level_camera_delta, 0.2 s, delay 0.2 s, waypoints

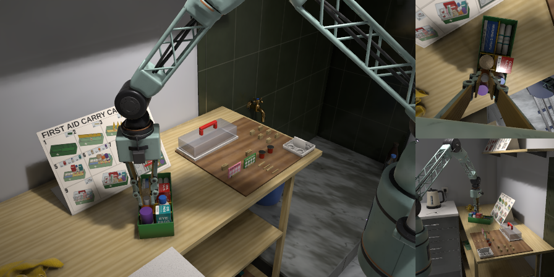R -196 734 848, 0 100 0, 99 0 12, 23. Camera 847, 0 52 85, 100 0 0

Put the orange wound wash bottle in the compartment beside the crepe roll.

R500500500500500500509
